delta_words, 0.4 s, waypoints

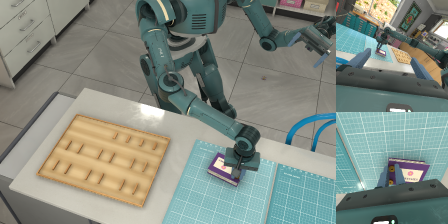R 247 1087 698, -1 100 0, -98 -1 19, 16. L 506 848 1070, -65 7 -75, -73 -32 60, 110. Base. Camera 1136, 0 74 67, 100 0 0

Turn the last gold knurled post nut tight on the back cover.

R down 3 cw 11 close 7 L right 0
